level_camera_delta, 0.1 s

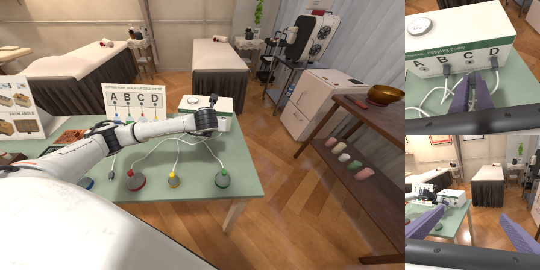R 456 130 2, -29 28 92, 95 23 23, 128. L 36 425 478, 10 72 69, 99 0 -14, 15. Base. Head 26 45. Camera 1284, 0 70 71, 100 0 0

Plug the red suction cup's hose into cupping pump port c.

R500500500500500500500 L500506510500499500485 E499500
